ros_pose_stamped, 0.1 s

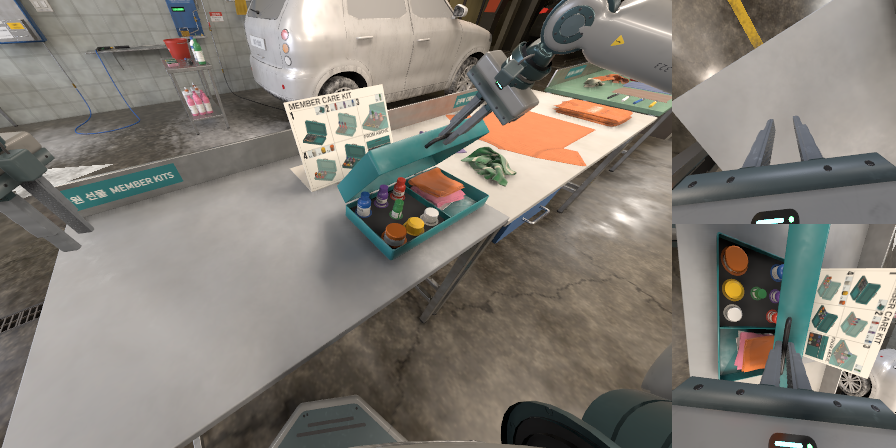R 648 -352 1110, 47 22 -86, 77 38 52, 10. L 468 434 1043, 0 0 -100, 99 10 0, 34. Base. Head -7 45. Camera 135 -10 1349, 70 -9 -71, -12 -99 0
right_pose: {position: {x: 0.6478, y: -0.3520, z: 1.1097}, orientation: {x: 0.511, y: 0.817, z: 0.226, w: 0.144}}
right_gripper: {position: 0.0099}
left_pose: {position: {x: 0.4677, y: 0.4336, z: 1.0425}, orientation: {x: -0.670, y: -0.742, z: -0.001, w: 0.001}}
left_gripper: {position: 0.0341}
base: {forward: 0.0000, left: 0.0000, turn_left: 0.000}
head: {pan: -0.120, tilt: 0.781}

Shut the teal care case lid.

right_pose: {position: {x: 0.6204, y: -0.3657, z: 1.0875}, orientation: {x: 0.511, y: 0.814, z: 0.235, w: 0.146}}
right_gripper: {position: 0.0073}
left_pose: {position: {x: 0.4678, y: 0.4338, z: 1.0423}, orientation: {x: -0.670, y: -0.742, z: -0.001, w: 0.001}}
